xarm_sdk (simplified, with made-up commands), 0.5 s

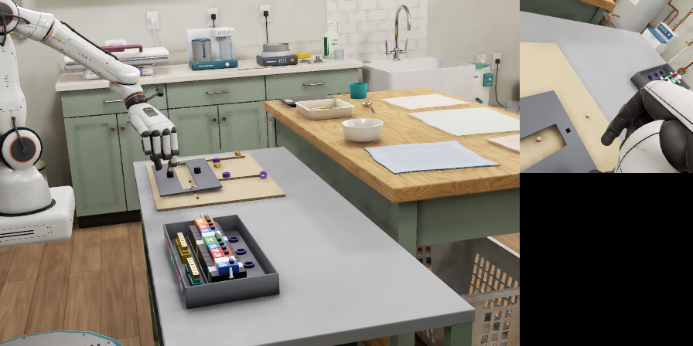R 465 46 99, 2 -2 -100, 49 -87 2, 22, tips 21 36 177, 22 97 178, 9 62 106, -14 57 94, -31 56 85. Base. Camera 339 -1883 605, 20 94 -27, 97 -23 -5
arm.set_servo_cartesian([465.3, 46.0, 99.4, 178.7, -0.3, 29.4])
arm.set_gripper_position(139)
arm.move_thumb(21.3, 36.0, 176.8)
arm.move_index(21.9, 97.5, 177.8)
arm.move_middle(9.1, 61.7, 105.5)
arm.move_ring(-13.8, 57.1, 94.0)
arm.move_little(-30.6, 55.6, 84.8)
base.move(0.0, 0.0, 0.0)

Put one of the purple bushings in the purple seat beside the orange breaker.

arm.set_servo_cartesian([465.3, 197.6, 89.4, 179.9, -0.2, 36.6])
arm.move_thumb(21.4, 35.8, 176.8)
arm.move_index(21.7, 97.7, 177.8)
arm.move_middle(9.0, 61.6, 106.2)
arm.move_ring(-13.8, 57.1, 94.2)
arm.move_little(-30.3, 55.7, 84.7)
